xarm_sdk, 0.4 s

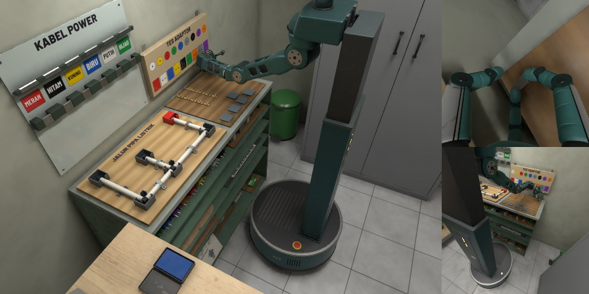R 698 -280 892, 25 -52 -82, -25 78 -57, 34, tips 0 -30 152, 20 12 152, -20 12 152. Base. Camera -241 1107 1823, 40 -61 -68, -86 -50 -6
arm.set_servo_cartesian([697.6, -280.1, 891.9, -144.9, 3.7, -159.6])
arm.set_gripper_position(197)
arm.move_thumb(0.0, -29.9, 152.4)
arm.move_index(20.0, 11.5, 151.6)
arm.move_middle(-20.1, 11.6, 152.0)
base.move(0.0, 0.0, 0.0)

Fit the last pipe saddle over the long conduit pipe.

arm.set_servo_cartesian([688.6, -279.5, 914.3, -145.2, 3.7, -159.1])
arm.set_gripper_position(110)
arm.move_thumb(0.0, -30.1, 152.4)
arm.move_index(12.1, 6.6, 147.7)
arm.move_middle(-12.0, 7.1, 148.9)
